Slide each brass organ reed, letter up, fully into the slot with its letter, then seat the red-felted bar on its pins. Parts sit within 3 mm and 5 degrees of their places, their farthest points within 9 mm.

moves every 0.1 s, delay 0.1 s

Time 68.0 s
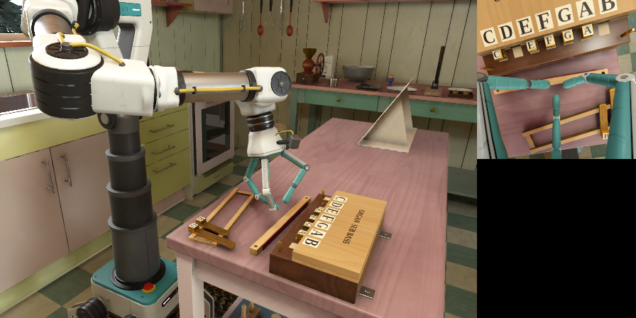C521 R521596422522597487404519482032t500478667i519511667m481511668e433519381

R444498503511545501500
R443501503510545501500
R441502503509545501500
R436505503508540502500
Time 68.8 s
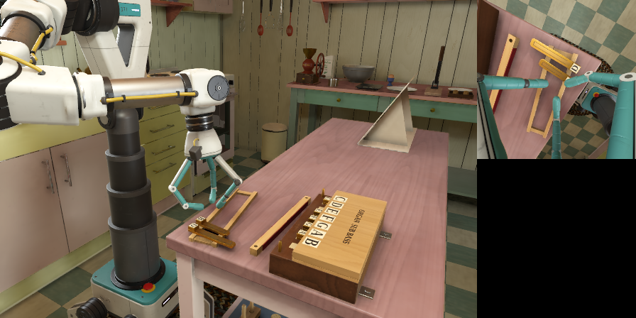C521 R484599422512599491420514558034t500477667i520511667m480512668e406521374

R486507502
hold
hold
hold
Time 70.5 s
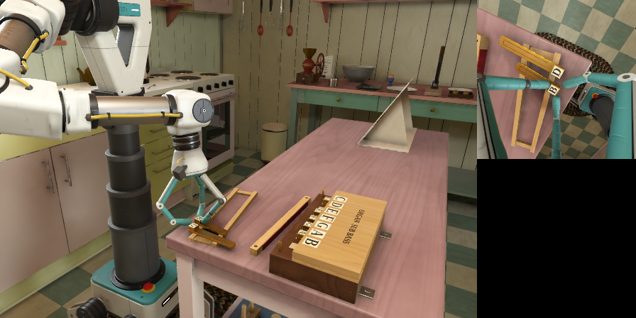C521 R479609423511599491420514559029t500479666i518510667m482510668e403524375

Rt500500501m502499499
Rt500504499i494497497m506497497
Rt500508497i491495495m509494495
Rt500509496i490494494m511494494
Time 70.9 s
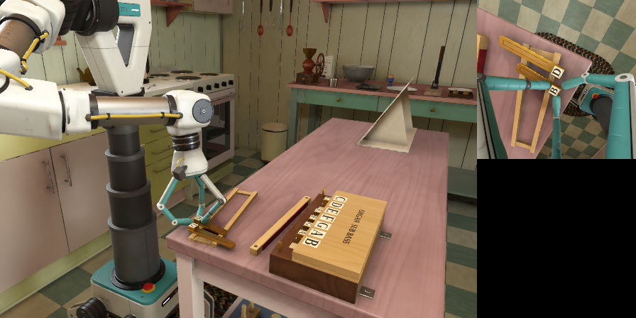C521 R479609423511599491420514559020t500483664i513507665m486508666e403524375

Ri493496496m509494495
Rt500507498i492495496m510494495
R499501501i491495496
R499497501t500507498
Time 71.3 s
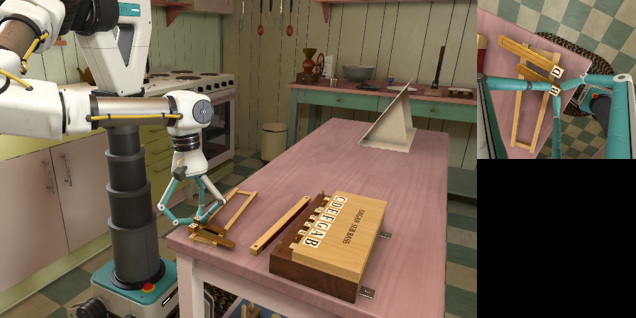C521 R479609423511599492420514559019t500483664i513507665m486508666e403524375

R502486498
R508474494
R521464484500498500500t500504499i495497498m507495496e506479493
R532461475500496501500e512477493
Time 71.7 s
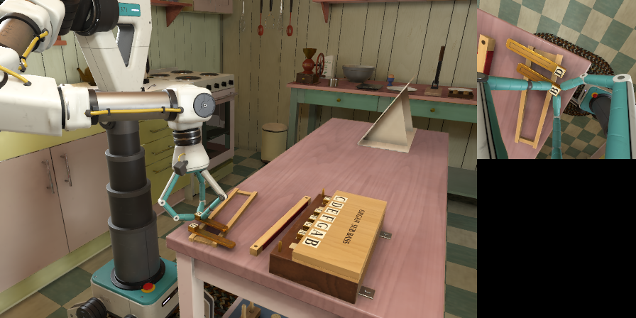C521 R481603421511599492420514558019t500483665i513507665m486508666e404522374

R544464466501494501500t500505498i493496497m508495496
R550473461501492501500t500507497i492496496m509494495
R553487458501493501500t500508496i491495495m511493494
R552500458500494500500
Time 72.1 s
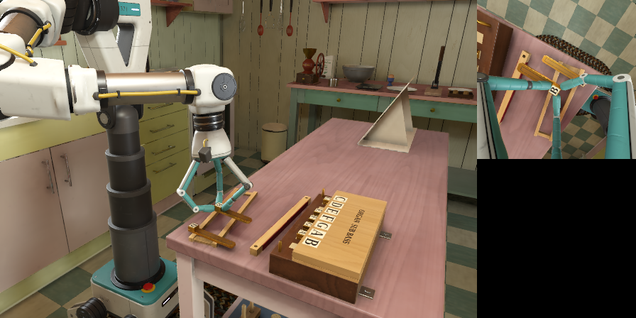C521 R496594410510599494416512552019t500483665i512507666m486508666e411517373

R542513467
R529520477
R515518488
hold
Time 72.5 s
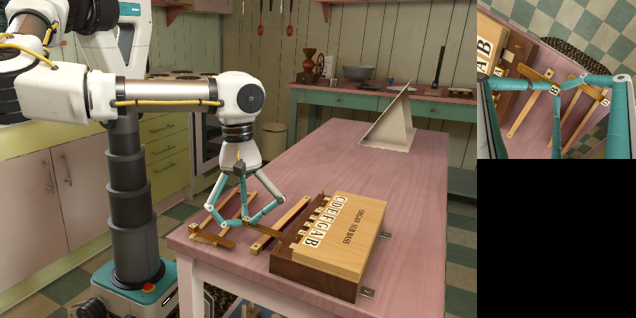C521 R508598401510599494414511550019t500483665i513507666m486508666e417519376

hold
hold
hold
hold
R504501498500499500500
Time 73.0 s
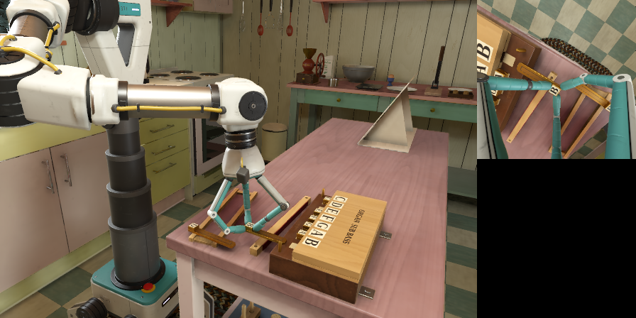C521 R508599400510599494414512550019t500483665i513507666m486508666e417519376

R509501494
R516501491
R519500489
R519500489
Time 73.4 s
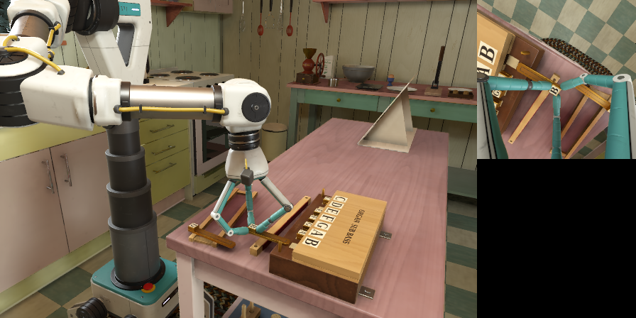C521 R512600398510599494414512549019t500484665i513508666m486508666e420519377

R516500491
R511500494
R507501496t500506497i493497496m508495495
R505500498t500501499i497498499m503498498
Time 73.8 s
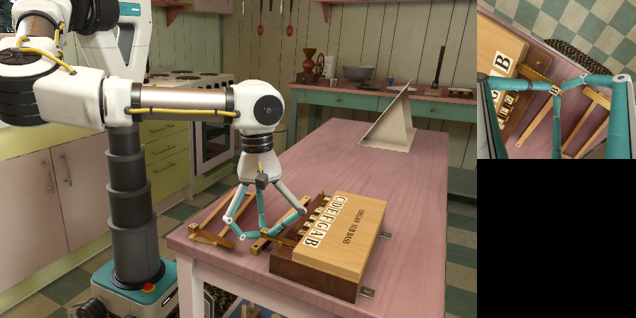C521 R516600396510599494414511549019t500484665i513508666m486509667e423520378

Rt500499500i500499500m500499500
Rt500497500i501499500m499499500
Rt500497501i502500500m499499500
Rt500497500m499500499
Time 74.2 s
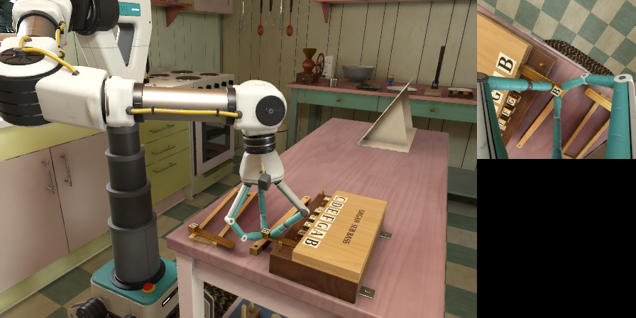C521 R517600395510599494414512549023t500482665i514509666m484510667e424519378

Rt500494501i506503500m494503500
Rt500495501i507503500m493503500
Rt500496502i505503501m495502501
Ri503501501
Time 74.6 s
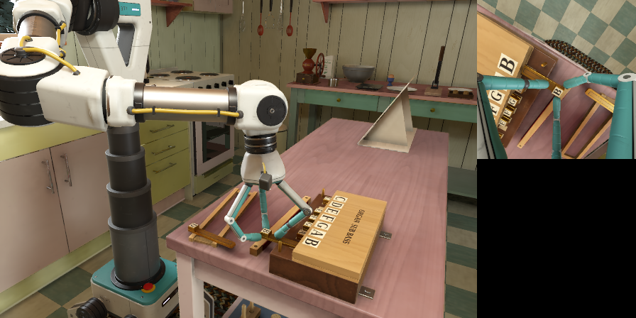C521 R518600395510599494414512549036t500476666i520512666m478513667e424519378

R499501501500496500500i501501501
R499501501498477501500t500499500
R499501501495455503500
R499500502493437504500t500499501
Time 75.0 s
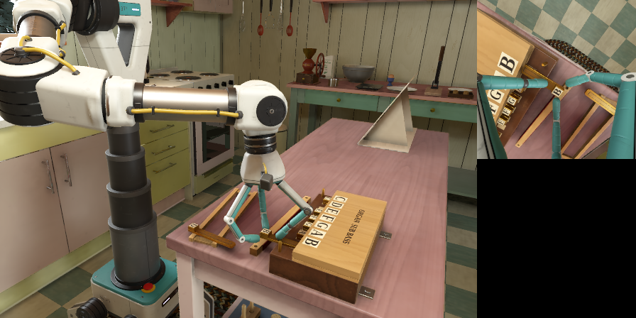C521 R517600395511599494408512538039t500475667i522513668m477513668e424519378

R498500503492432504500t500502501i498499500m502499500
R490500508490443501500t500502499i497498498m503498498
R482500513488459496500t500506497i493496497m507496497
R478501516487471491500t500509495i490494495m511494495
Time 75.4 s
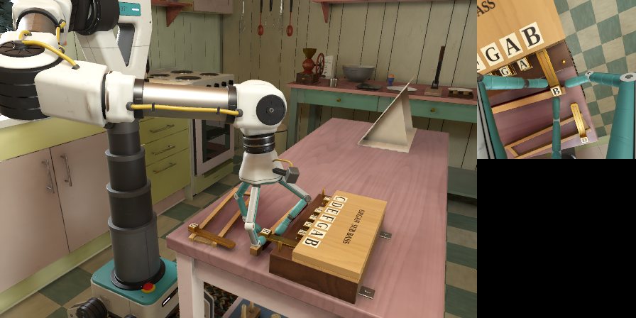C521 R516600396512599492405510472033t500477667i519511666m480511666e421516376

R480501516487477489500t500500502i500500502m500500502
R488501512487480489500t500498503i499499503m501500503
R496500507488479490500t500496503i499499503m502499503
R500501504485466497500m504498501e488488494
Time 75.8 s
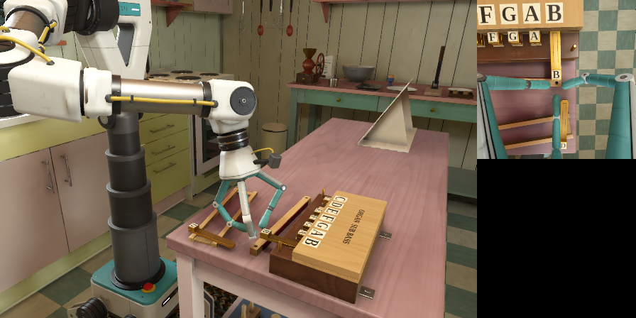C521 R512599399527595483417514446024t500479667i515508667m485509667e413515373

R501501503483454504500i496498500m504498500
R501500502485460506500i496498500m504497500
R500500501t500501500i499500500m501499500
Rt500505498i497498498m503498498
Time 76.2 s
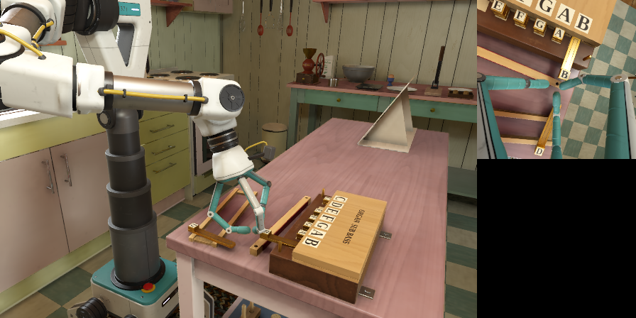C521 R512599399534592481446502416017t500478667i510506667m490505667e412512372

Rt500502500i498499500m502499500
Rt500504501i497498501m504498501
Rt500504501i497498501m503498501
Rt500505500i496498500m504498500
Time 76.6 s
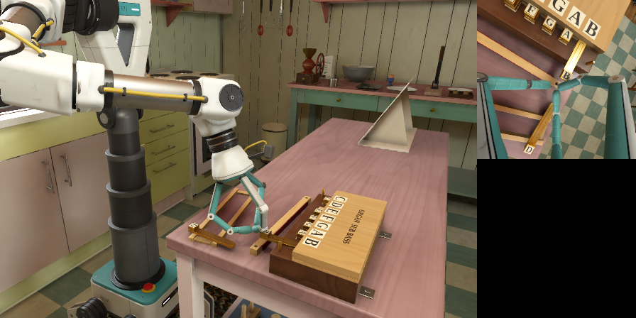C521 R512599399534592481450500413009t500483668i507504667m494504668e412512372

Rt500505500i496498500m504498500
Rt500505500i496498500
Rt500505500
Rt500505500
